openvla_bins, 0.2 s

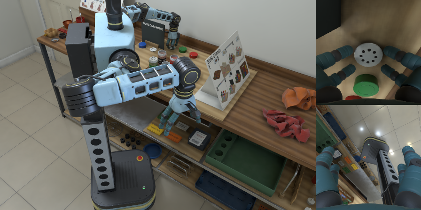R 78 63 902, -2 74 67, -88 30 -36, 112, tips 19 -66 131, 19 66 131, -19 66 131, -19 -66 131. L 106 -422 1874, -2 74 67, 38 -61 69, 45, tips 19 30 114, 19 -31 115, -19 -30 114, -19 30 114. Base. Camera 966, 2 -74 -67

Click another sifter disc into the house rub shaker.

128 128 128 128 128 128 255 128 128 128 128 128 128 128 128 128 128 128 128 128 132 133 128 128 128 102 128 128 128 128 128 128 128 128 128 128 128 128 128 128 128
